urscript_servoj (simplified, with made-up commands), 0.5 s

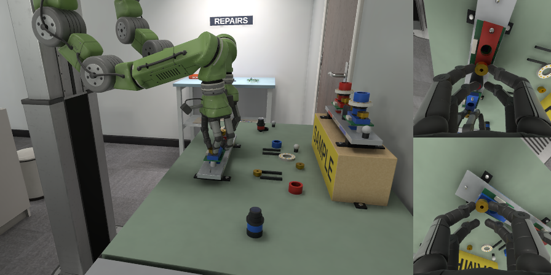R joints 3 -3 36 74 137 129 7, 517 -207 88, 8 5 -100, -57 82 0, 20, tips 19 -18 147, 18 18 147, -18 12 145, -18 -12 146. L joints -29 7 41 51 146 116 3, 509 -64 87, 3 -12 -99, 98 21 0, 19, tips 18 16 147, 18 -19 147, -18 -12 145, -18 12 145. Torso joints 807. Base. Camera 647 -929 366, -21 92 -33, 98 21 -2
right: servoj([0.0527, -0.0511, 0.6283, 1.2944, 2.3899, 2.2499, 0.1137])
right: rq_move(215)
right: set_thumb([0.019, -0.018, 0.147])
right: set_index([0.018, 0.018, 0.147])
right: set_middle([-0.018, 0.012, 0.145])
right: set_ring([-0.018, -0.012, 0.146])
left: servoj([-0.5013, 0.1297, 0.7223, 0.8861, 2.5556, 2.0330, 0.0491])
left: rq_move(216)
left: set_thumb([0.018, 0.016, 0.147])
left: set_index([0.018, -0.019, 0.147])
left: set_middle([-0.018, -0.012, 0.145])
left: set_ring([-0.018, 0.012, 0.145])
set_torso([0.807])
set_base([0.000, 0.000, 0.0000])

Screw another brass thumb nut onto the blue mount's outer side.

right: servoj([0.0577, 0.0533, 0.4915, 1.3268, 2.2679, 2.3332, 1.2021])
right: rq_move(245)
right: set_thumb([0.018, -0.014, 0.146])
right: set_index([0.017, 0.012, 0.146])
right: set_middle([-0.018, 0.013, 0.146])
right: set_ring([-0.018, -0.013, 0.146])
left: servoj([-0.5007, 0.1670, 0.8255, 0.6583, 2.5284, 2.1092, -1.1594])
left: rq_move(245)
left: set_thumb([0.018, 0.015, 0.146])
left: set_index([0.017, -0.016, 0.146])
left: set_middle([-0.018, -0.015, 0.146])
left: set_ring([-0.018, 0.015, 0.146])
set_torso([0.810])
